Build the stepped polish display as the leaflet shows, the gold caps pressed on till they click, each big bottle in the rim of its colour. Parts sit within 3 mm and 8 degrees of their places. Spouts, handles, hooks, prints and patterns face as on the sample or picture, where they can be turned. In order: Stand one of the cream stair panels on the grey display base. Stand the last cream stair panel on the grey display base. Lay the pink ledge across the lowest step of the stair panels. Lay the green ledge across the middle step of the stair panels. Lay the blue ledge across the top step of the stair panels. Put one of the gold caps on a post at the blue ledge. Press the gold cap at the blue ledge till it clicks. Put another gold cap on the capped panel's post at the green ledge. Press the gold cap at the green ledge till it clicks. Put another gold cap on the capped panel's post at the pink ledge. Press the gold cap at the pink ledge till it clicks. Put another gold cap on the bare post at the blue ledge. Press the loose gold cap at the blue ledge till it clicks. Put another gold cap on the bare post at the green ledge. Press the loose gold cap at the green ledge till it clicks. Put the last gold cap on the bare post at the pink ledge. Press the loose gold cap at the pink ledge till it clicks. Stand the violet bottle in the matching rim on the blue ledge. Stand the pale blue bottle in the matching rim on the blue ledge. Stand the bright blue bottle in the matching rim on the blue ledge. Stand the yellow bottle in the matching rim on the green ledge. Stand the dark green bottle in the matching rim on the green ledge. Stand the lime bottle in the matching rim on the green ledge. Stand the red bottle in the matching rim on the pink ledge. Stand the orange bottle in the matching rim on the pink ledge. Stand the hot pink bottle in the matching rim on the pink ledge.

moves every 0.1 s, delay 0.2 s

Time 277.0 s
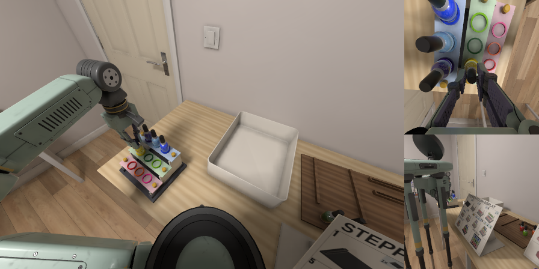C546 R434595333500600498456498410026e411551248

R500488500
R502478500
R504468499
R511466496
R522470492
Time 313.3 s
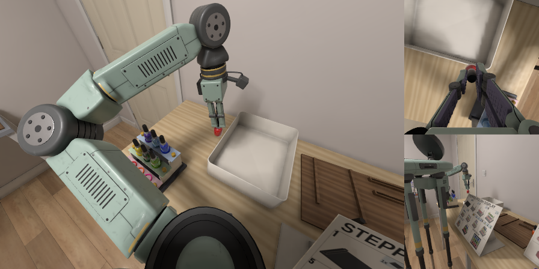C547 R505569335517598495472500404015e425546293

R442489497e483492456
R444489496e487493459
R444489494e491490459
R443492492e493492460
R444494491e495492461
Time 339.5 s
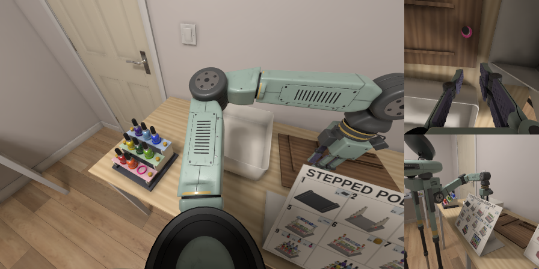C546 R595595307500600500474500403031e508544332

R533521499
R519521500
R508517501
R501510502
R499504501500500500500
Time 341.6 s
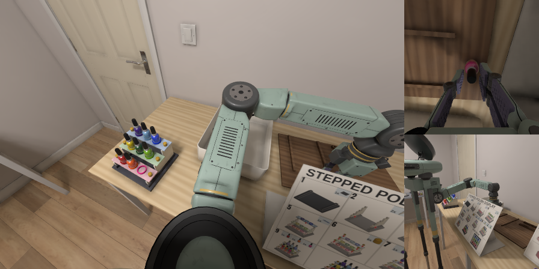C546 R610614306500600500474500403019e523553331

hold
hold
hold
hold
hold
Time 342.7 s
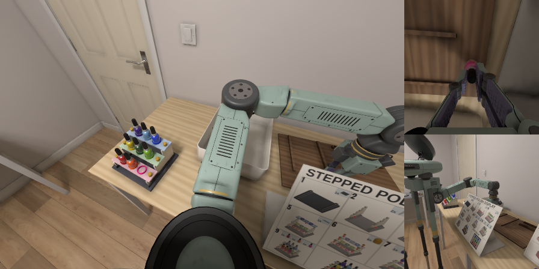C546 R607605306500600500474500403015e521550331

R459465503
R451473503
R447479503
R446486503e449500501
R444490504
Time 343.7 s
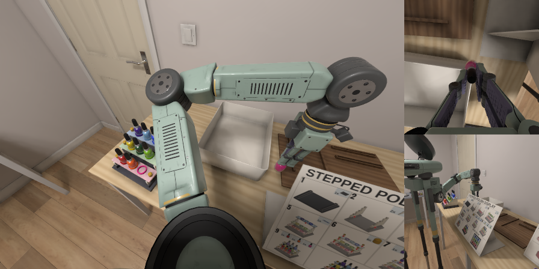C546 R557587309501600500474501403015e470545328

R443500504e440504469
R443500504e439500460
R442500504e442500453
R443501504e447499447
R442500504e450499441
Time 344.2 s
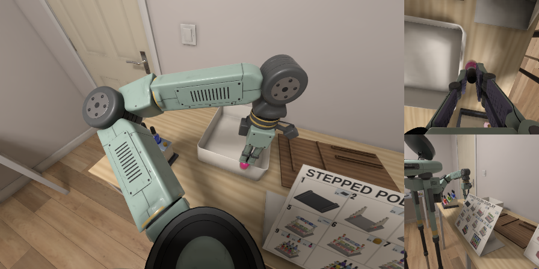C546 R528587311501600500474500403015e440548311

R443500503e457500439
R443500503e463501436
R443500504e469501434
R443500504e478495431
R443500504e485495434
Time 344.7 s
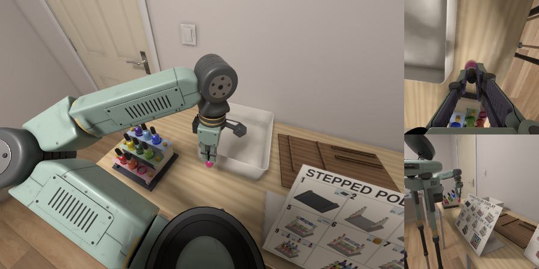C546 R498587313501600500474500403015e417549278

R443500504e491495439
R442500504e494501448
R443500504e498499453
R443501504e500502460
R443502504e504496464
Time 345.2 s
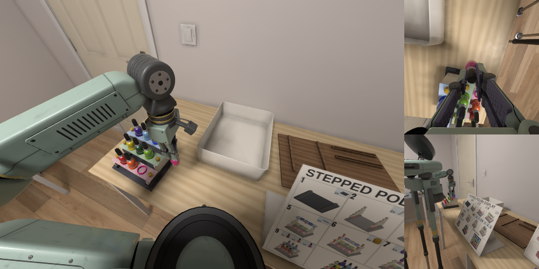C546 R468588315501600500474500403015e412548247

R446507504e503500472
R450513504e500508480
R460520503e502503484
R473523503e503498489
R487520502
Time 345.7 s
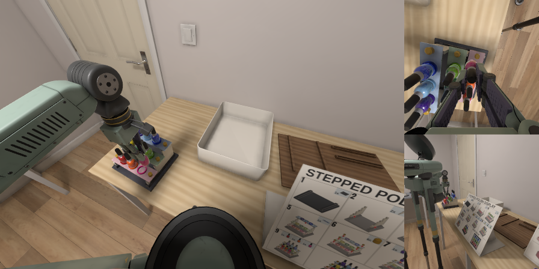C547 R441593316501600500474500403015e413550233

R495514501
R499507500
hold
hold
hold
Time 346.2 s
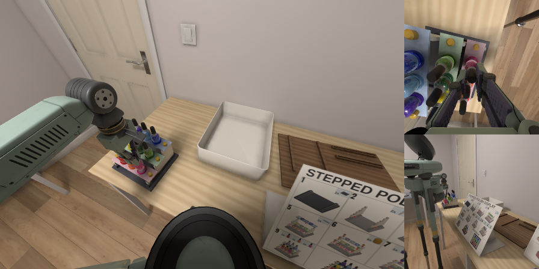C546 R437599317500600500474500403015e413551231

R500503501
R500505500499500500500
R500507500
R500507500
R500507500
R500505500
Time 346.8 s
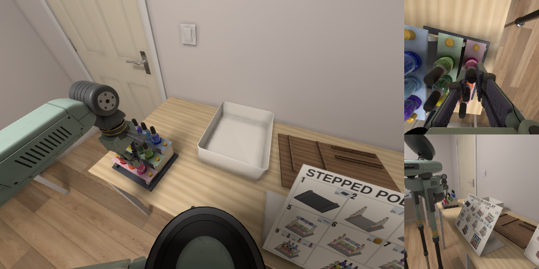C547 R437602317500600499474499403015e412552231

hold
hold
R500500500
hold
R500500500500500500511
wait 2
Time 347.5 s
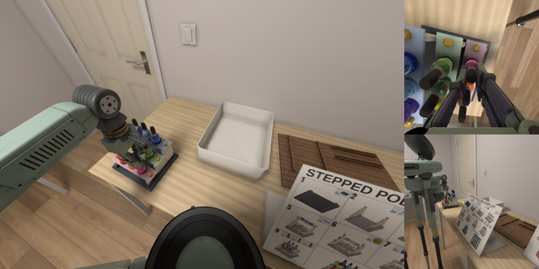C546 R437603317500600499474499403017e412553231

hold
R500499500
R500493500
R500485500
R497478497
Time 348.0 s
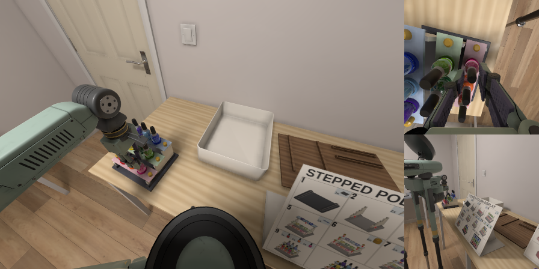C547 R437601317500600499474499403026e412552231

R492473493
R485467486
R480463481500500500540
R480465481500500500540
R483472484500500500540e507491486
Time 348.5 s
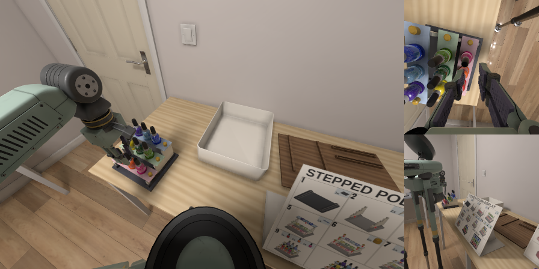C547 R432586312500600500474500403027e415547226

R488480489499500500540
R493488493499500500537
R497495497
R499499499
hold
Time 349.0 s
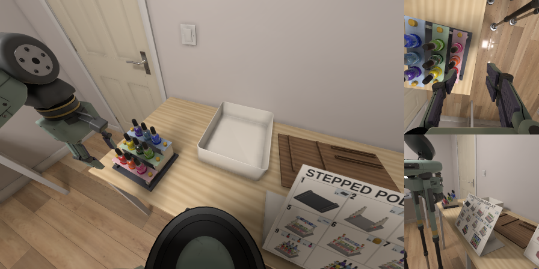C546 R426577306501600499474499403064e417545222

R500500500
hold
hold
hold
hold
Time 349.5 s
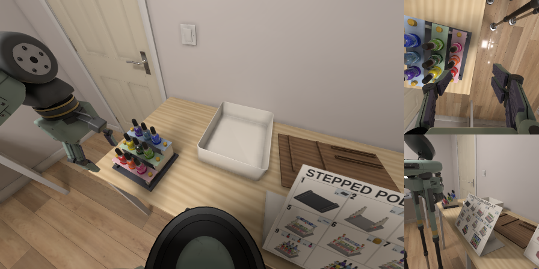C546 R426577306500600499474499403075e417545222

hold
hold
hold
hold
hold
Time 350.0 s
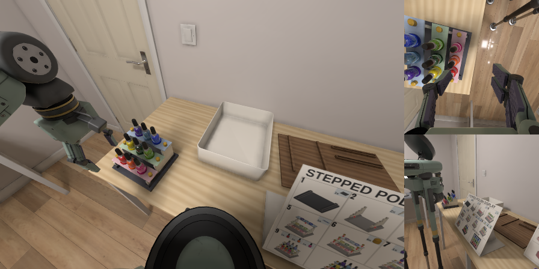C546 R426577306500600499474499403075e417545222

done
